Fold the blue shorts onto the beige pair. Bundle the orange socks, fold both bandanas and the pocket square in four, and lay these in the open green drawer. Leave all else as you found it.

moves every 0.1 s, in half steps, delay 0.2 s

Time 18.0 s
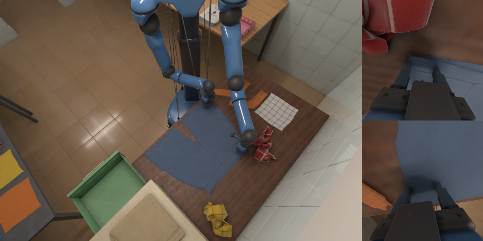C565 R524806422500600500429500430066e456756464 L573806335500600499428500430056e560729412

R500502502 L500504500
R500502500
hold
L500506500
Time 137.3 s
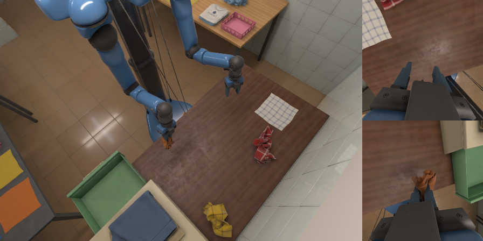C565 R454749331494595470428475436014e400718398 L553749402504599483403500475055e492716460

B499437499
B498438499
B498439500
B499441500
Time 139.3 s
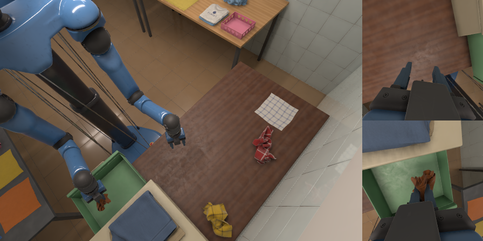C565 R373750254493595470427475436014e321718324 L472749324504599484403500476055e413716385

B500485500
B499489500
B500493500
B500496500
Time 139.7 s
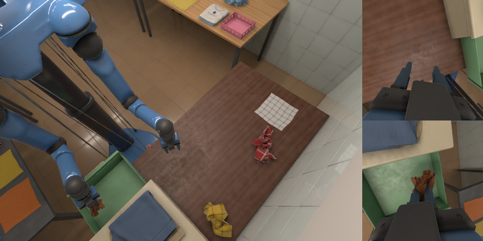C565 R367750249493595470427475436014e316718319 L466749319504599484403500476055e408716380

hold
hold
hold
hold
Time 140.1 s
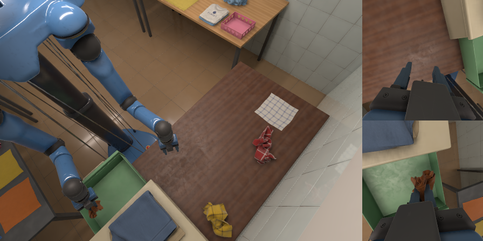C565 R366749248493595470427475436014e315718318 L465749318504599483403500476055e407716379

hold
hold
hold
hold
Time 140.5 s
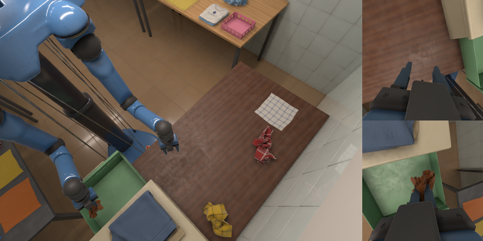C565 R366749248493595470427475436014e315718318 L465749318504599483403500476055e407716379

hold
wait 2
R496510494498500504500
R491524489495502510500
R487536483491502517500
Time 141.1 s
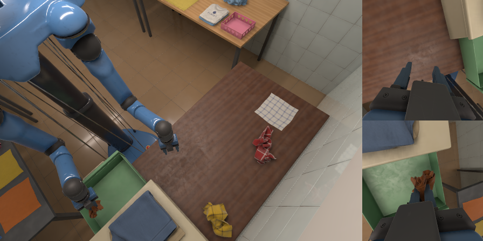C565 R366750248493595470427474436014e315718318 L465749318504599483403500476055e407716379

R484544479489502521500
R482550477489502521500
R484550477490502523500
R484550479488502525500
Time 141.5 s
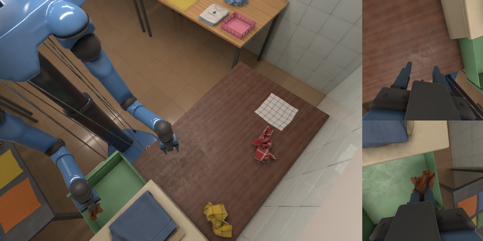C565 R363758244481591465431462439014e316718317 L465749318504599483403500476055e407716379

R485550481488502523500
R485552483489502521500
R487552485489502521500
R489552485489500519500
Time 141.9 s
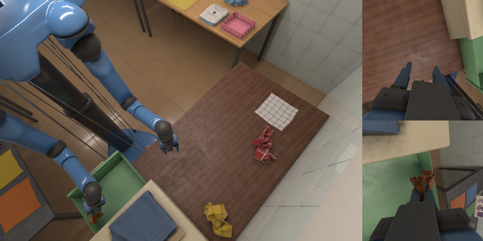C565 R360770239465584458438445444014e320718314 L465749318504599483403500476055e407716379

R491552485489500515500
R491552489489500515500
R493552490489500517500
R496552494489500517500
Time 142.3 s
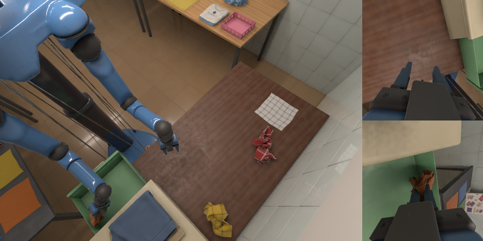C565 R357782236454574452446433449013e324718311 L465749318504599483403500476055e407716379

R500550498489500515500
R504540504491500511500
R507526508492500507500
R505512508496500504500
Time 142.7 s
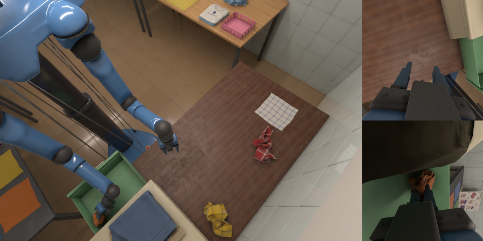C565 R357793235445564446454423455013e333716306 L465749318504599483403500476055e407716379

R500502504
hold
hold
R504500506
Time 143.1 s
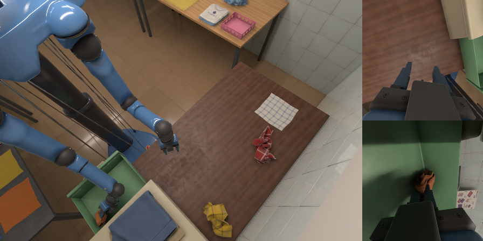C565 R358796236444562445456421457013e335715305 L465749318504599483403500476055e407716379

R509502509
R511500509
R509498507498498500510
R502496504498498500509
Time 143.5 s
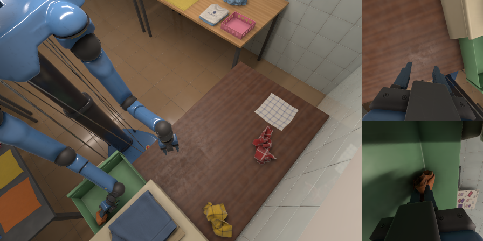C565 R359796237444562445456421457013e336715305 L465749318504599483403500476055e407716379

R498494500500500500517
R496492498
R496492496500500500514
R496492496
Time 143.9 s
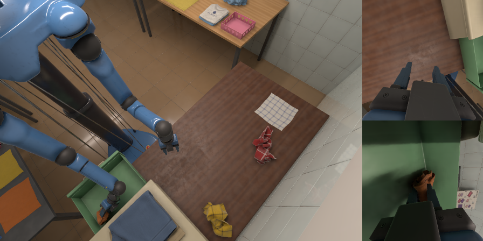C565 R360795237444562444456421457024e335715306 L465749318504599483403500476055e407716379

R498492496500500500516
R496492498
R496492498
hold
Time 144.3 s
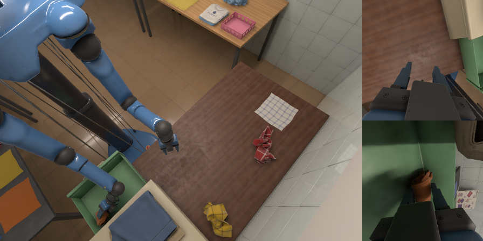C565 R359793237444562444456421457045e333716306 L465749318504599483403500476055e407716379

hold
hold
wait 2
R502500500
hold
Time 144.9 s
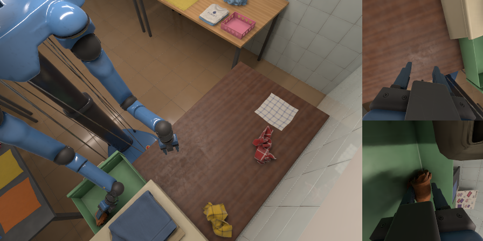C565 R358793237444562444456421457045e333716306 L465749318504599483403500476055e407716379

hold
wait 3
R507496508
R517490517500502502500
R526484526
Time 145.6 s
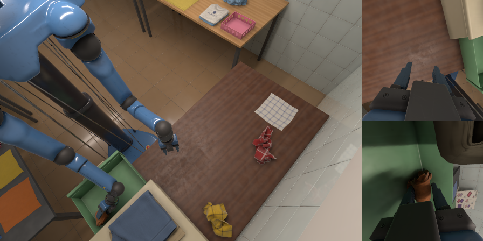C565 R359793237444562444456421457045e333716306 L465749318504599483403500476055e407716379

R532480534502500500500
R533476536502500498500
R530472532504500496500
R518472525509500489500
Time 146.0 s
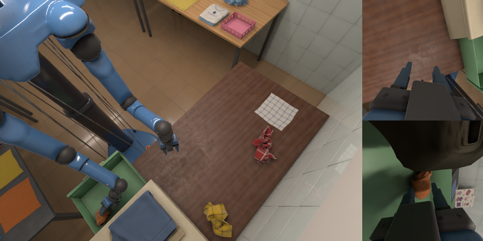C565 R365789243444562445456421456045e335716308 L465749318504599483403500476055e407716379

R503472518515500483500
R497468514518500477500
R495462514520500475500
R493458517520500475500
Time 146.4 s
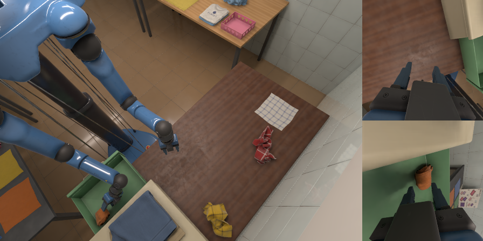C565 R368783248451572451449430450045e327717312 L465749318504599483403500476055e407716379

R493456519520500475500
R493458519520500475500
R495460516520498475500
R495462516520498477500
